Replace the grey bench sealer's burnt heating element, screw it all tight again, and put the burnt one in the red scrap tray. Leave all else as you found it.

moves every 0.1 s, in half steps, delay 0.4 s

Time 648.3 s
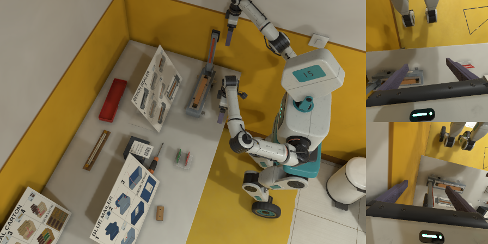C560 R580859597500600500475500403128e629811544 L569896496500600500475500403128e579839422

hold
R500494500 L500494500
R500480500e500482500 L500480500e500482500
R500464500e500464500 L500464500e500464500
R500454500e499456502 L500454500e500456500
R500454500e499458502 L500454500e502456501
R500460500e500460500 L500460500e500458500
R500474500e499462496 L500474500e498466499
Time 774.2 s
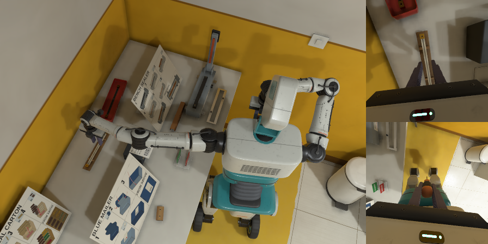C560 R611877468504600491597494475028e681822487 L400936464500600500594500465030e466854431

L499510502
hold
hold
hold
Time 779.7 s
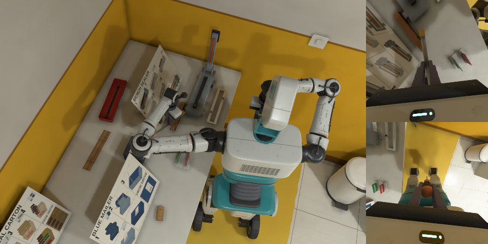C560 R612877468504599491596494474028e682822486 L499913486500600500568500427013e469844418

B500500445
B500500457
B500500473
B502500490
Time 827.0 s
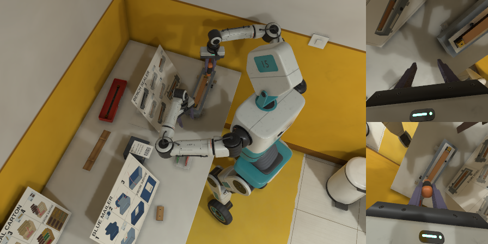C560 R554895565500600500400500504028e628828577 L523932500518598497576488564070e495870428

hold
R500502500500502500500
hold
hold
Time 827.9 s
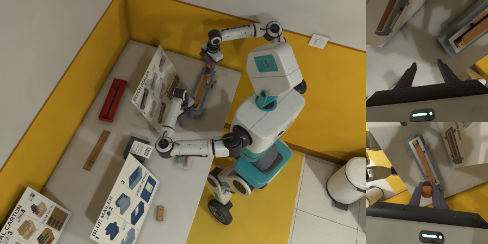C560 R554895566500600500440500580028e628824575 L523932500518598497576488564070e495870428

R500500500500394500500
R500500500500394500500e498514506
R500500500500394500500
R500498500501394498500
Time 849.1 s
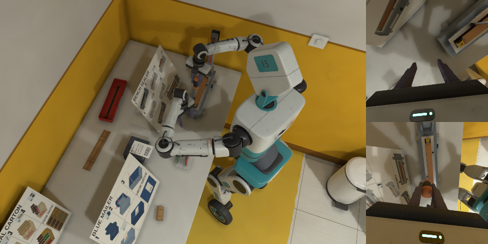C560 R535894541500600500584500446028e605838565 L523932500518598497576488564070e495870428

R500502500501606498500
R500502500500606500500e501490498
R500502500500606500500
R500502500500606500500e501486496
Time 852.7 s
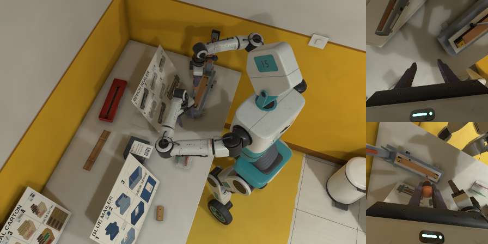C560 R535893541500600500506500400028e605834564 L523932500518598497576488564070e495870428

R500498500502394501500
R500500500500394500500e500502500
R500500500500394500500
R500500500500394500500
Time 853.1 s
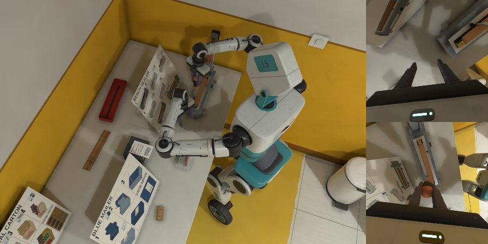C560 R535893541500600500570499429028e605837564 L523932500518598497576488564070e495870428

R500500500500394500500
R498500499500394500500e500504500
R500500500500402500500
R500506500500438500500
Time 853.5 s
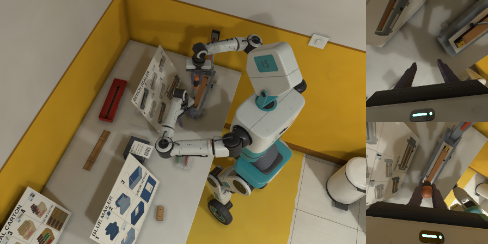C560 R535893541500600500599500511028e605838564 L523932500518598497576488564070e495870428

R500512500500486500500
R499508502500542500500
R502504501498584499500e500492500
R502502501500604500500
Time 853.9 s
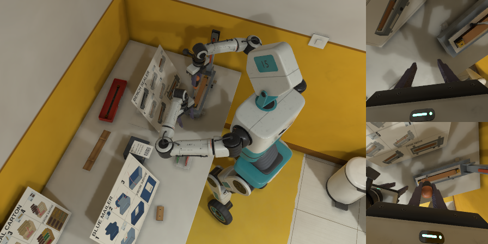C560 R534893541500600501566500575028e604840564 L523932500518598497576488564070e495870428

R501502498500606500500
R500502500500606500500
R500502500500606500500e501492498
R500502500500606500500
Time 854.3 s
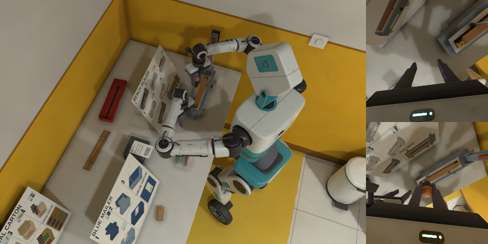C560 R534895541500600500589500545028e604840565 L523932500518598497576488564070e495870428

R500502500500606500500
R500502500498606499500e501490498
R500502500500606500500
R501502498500608500500
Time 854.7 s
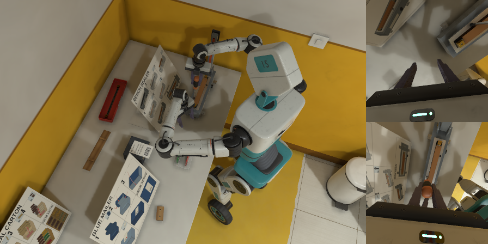C560 R535895541500600500594500466028e605839565 L523932500518598497576488564070e495870428

R500502500500606500500e501490498
R500502500498606499500
R500502500498606499500
R500502500500606500500e501488496
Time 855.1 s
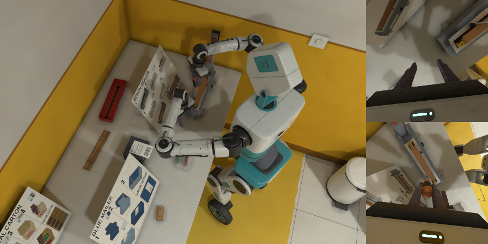C560 R535895541500600500541501409028e605837565 L523932500518598497576488564070e495870428

R500502500500606500500
R500502500500606500500
R500502500500606500500e499488496
R500502500500606500500
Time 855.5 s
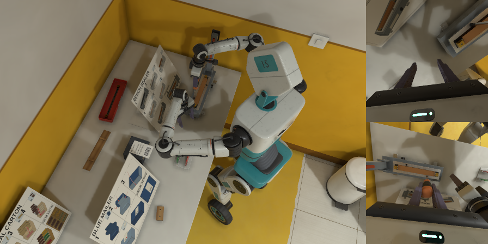C560 R534895541500600500462500408028e605835564 L523932500518598497576488564070e495870428

R500502500500606500500e499488496
R500502500500606500500
R500502500500606500500e500484494
R500502500500606500500
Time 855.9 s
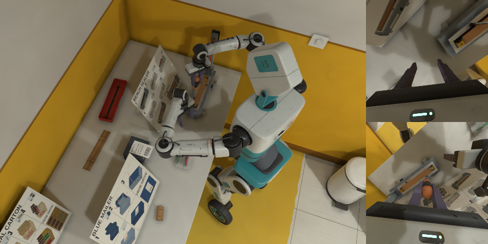C560 R534895541500600500407500464028e606832564 L523932500518598497576488564070e495870428

R500502500500600500500
R500502500500562500500
R500502500498522499500
hold
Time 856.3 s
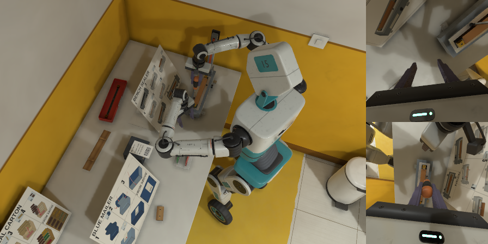C560 R534895541500600500409499542028e606829563 L523932500518598497576488564070e495870428

hold
R500496500e499492496
R500490500500490500500
R501490498500454500500
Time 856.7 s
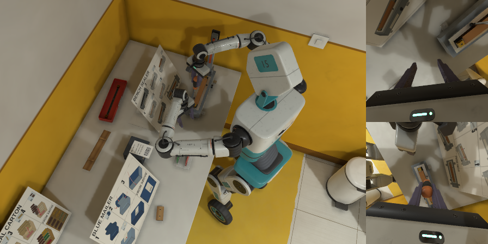C560 R534895541500600500432500573028e606828562 L523932500518598497576488564070e495870428

R501494498500414500500
R500498500501396498500
R499500502500394500500e497512503
R500500500500394500500
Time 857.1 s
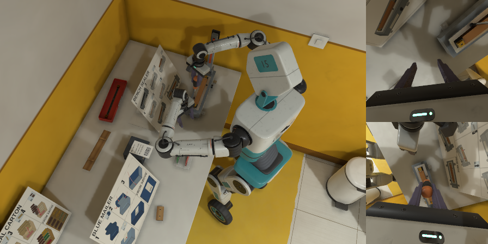C560 R534894541500600500427500568028e607827562 L523932500518598497576488564070e495870428

R500498500500394500500
R500500500500394500500e497512503
R502500501500394500500
R500500500500394500500
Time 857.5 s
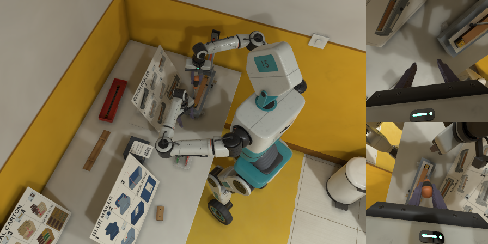C560 R534893541500600500400500498028e606830563 L523932500518598497576488564070e495870428

R500500500501394498500e498508499
R500500500500394500500
R500498500500394500500
R502500501500394500500e499506502
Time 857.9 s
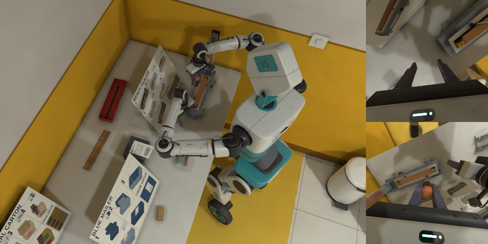C560 R534893541500600500433500426028e606833564 L523932500518598497576488564070e495870428

R500500500502394501500
R500500500502394501500
R500500500500394500500
R500500500500394500500e498502499
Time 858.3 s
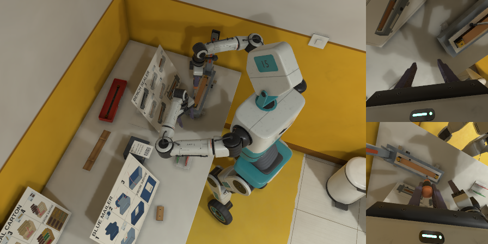C560 R535893541500600500507500400028e605836564 L523932500518598497576488564070e495870428

R500500500500394500500
R500498500500394500500
R500500500500394500500
R500500500500394500500e496502499
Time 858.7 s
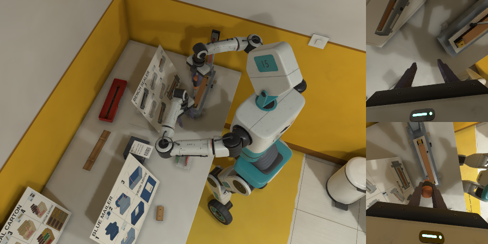C560 R534893541500600500577500436028e605838565 L523932500518598497576488564070e495870428

R500500500500394500500
R498498499500394500500
R500500500500400500500
R500508500500438500500
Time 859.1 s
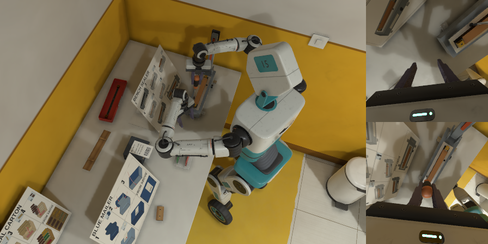C560 R534893541500600500600500501028e604839565 L523932500518598497576488564070e495870428

R500512500500486500500
R500508500500542500500e502496501
R502504501500586500500e504490501
R502502501500604500500
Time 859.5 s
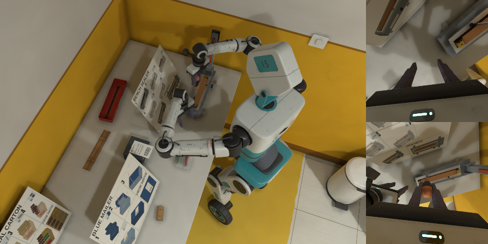C560 R534894541500600500565500576028e604841565 L523932500518598497576488564070e495870428

R500502500500606500500
R500502500498606499500e499492497
R500502500500606500500
R500502500500606500500
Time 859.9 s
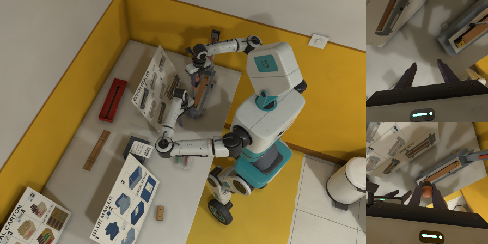C560 R534895541500600500590500544028e604840565 L523932500518598497576488564070e495870428

R500502500500606500500
R500502500498606499500e501488498
R500502500500606500500
R500502500500606500500
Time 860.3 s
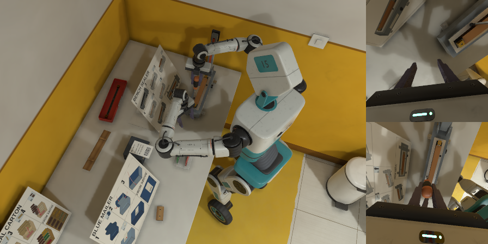C560 R535895541500600500594501466028e605839565 L523932500518598497576488564070e495870428

R500502500500606500500
R500502500500606500500e501490498
R500502500500606500500
R500502500500606500500
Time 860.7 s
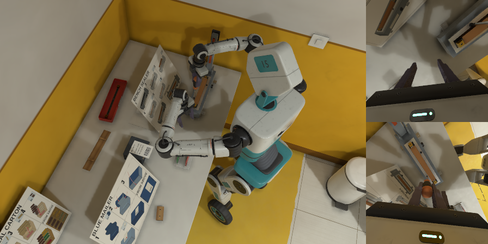C560 R535895541500600500540500409028e605837565 L523932500518598497576488564070e495870428

R500502500500608500500e501488496
R500502500500608500500
R500502500500606500500
R500502500498606499500e499488496
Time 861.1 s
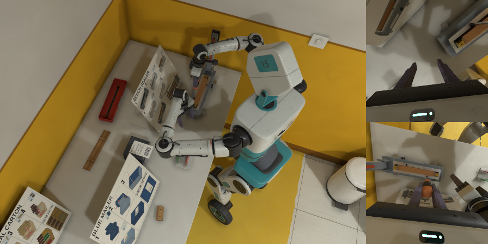C560 R535895540500600500462500408028e605836564 L523932500518598497576488564070e495870428

R500502500498606499500
R500502500500606500500
R500502500500606500500e500484494
R500502500500606500500
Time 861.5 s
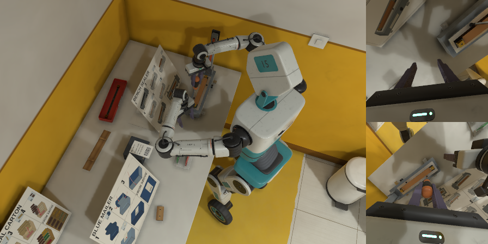C560 R534895540500600500411500455028e606834564 L523932500518598497576488564070e495870428

R500502500500598500500
R500502500500560500500
R500502500500522500500
hold
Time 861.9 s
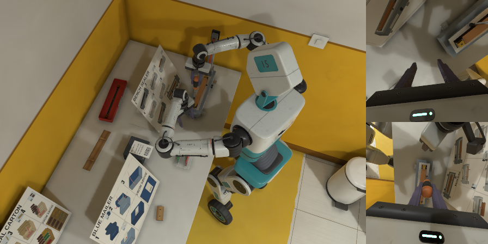C560 R534895541500600500406500534028e606830563 L523932500518598497576488564070e495870428

hold
R500496500
R500490500500492500500
R500488500501454498500e497500497
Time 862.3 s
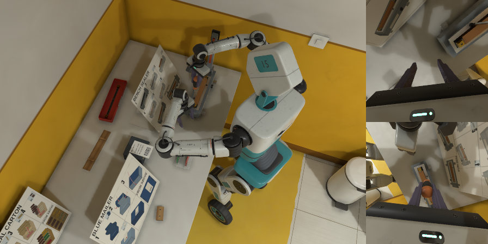C560 R534895541500600500432499573028e607829563 L523932500518598497576488564070e495870428

R500494500501414498500e496506499
R498500499500396500500
R500500500498394499500
R502500501498394499500e499510504
R500500500500394500500
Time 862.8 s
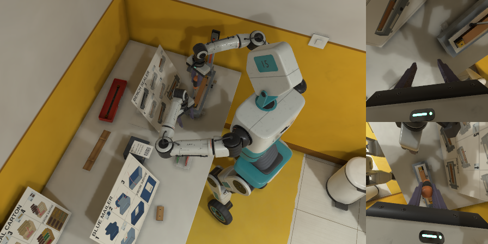C560 R534893541500600500422500563028e606829562 L523932500518598497576488564070e495870428

R501500498500394500500
R501500498500394500500e499512504
R500498500500394500500
R502500501500394500500
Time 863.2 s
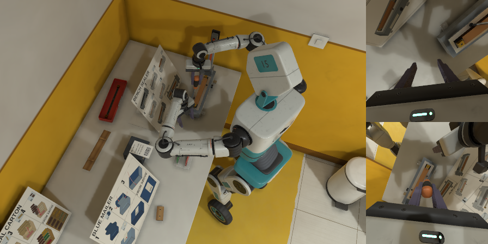C560 R534894541500600500401500488028e606832563 L523932500518598497576488564070e495870428

R500500500502394501500e499506502
R500500500502394501500
R500500500500394500500
R500500500501394498500e498508499
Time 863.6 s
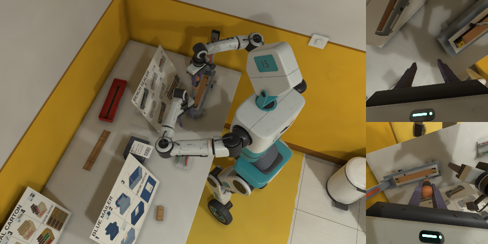C560 R534893540500600500432500426028e605834564 L523932500518598497576488564070e495870428

R499498502500394500500
R500498500500394500500
R500500500500394500500e500502500
R500500500500394500500
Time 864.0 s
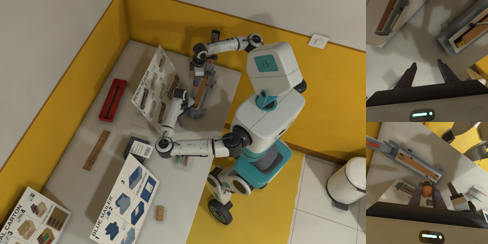C560 R535894540500600500517500401028e605837565 L523932500518598497576488564070e495870428

R500500500500394500500
R500500500500394500500
R499500502500394500500e498502499
R500500500500394500500
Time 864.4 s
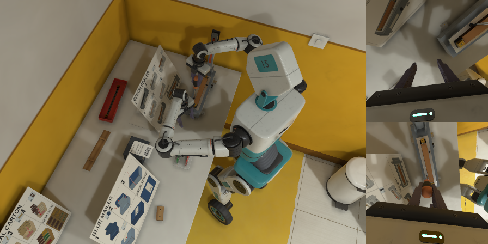C560 R535894541500600500583500444028e605838564 L523932500518598497576488564070e495870428

R500500500500392500500
R500500500500400500500
R500506500500440500500
R498510499499486502500
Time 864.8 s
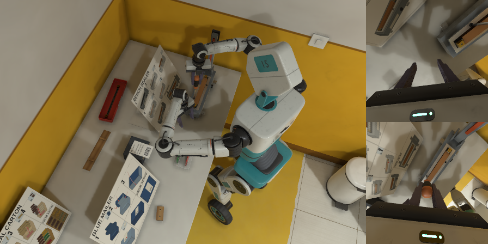C560 R535894541501600500598499521028e604840565 L523932500518598497576488564070e495870428

R499508502499540502500e503496503
R500504500500584500500e504494501
R500502500501604498500
R500502500501606498500e503494499
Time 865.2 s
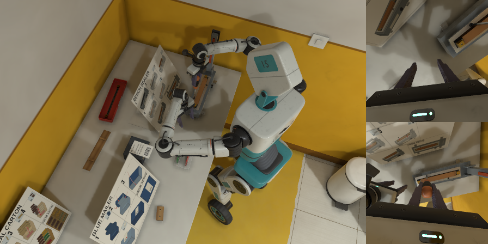C560 R535894541500600500564499577028e604842565 L523932500518598497576488564070e495870428

R502502501500606500500
R503502499500606500500
R500502500500606500500e501492498
R500502500498606499500
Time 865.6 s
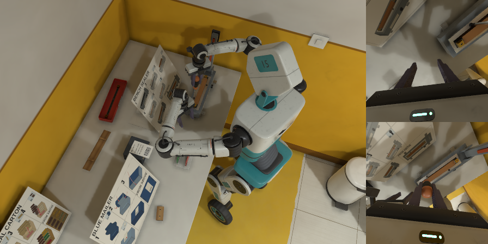C560 R534895541500600500589500545028e604841565 L523932500518598497576488564070e495870428

R500502500498608499500
R501502498500606500500e501490498
R501502498500606500500
R500502500500606500500
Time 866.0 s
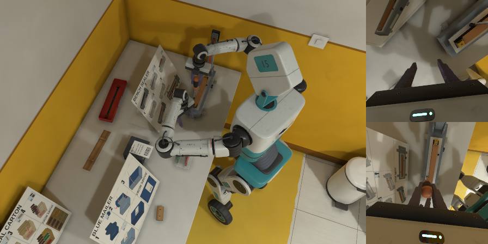C560 R535895541500600500590500457028e605839565 L523932500518598497576488564070e495870428

R500502500498606499500e503490499
R500502500498606499500
R500502500500606500500
R500502500500606500500e497488495
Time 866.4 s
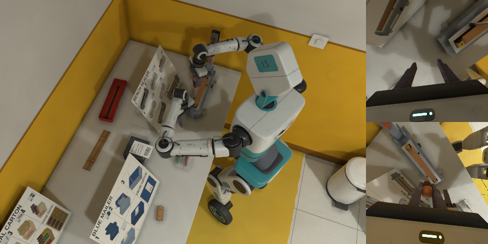C560 R535895541500600501531501405028e605838565 L523932500518598497576488564070e495870428

R500502500500606500500
R500502500500606500500
R500502500500606500500e497488495
R500502500500608500500
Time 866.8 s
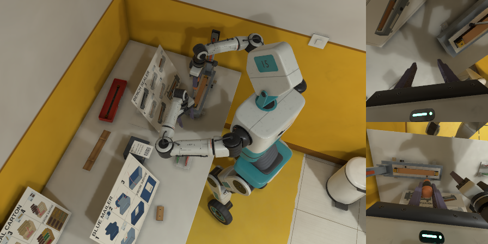C560 R535895541500600500453500412028e605836565 L523932500518598497576488564070e495870428

R500502500500608500500
R500502500500606500500e499490496
R499502502498606499500
R500502500500598500500e500484494
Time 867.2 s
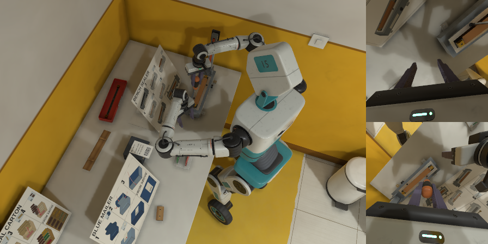C560 R534895540500600500404500473028e606833564 L523932500518598497576488564070e495870428

R500502500500560500500
R500502500500522500500
hold
hold
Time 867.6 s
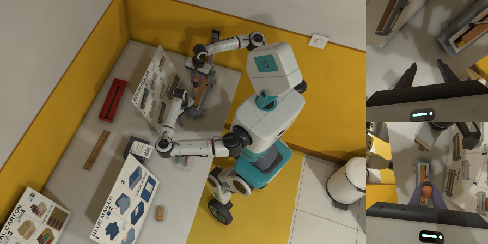C560 R534895541500600500414500552028e606831563 L523932500518598497576488564070e495870428

R500496500
R500490500500490500500
R500488500501454498500
R500494500500414500500
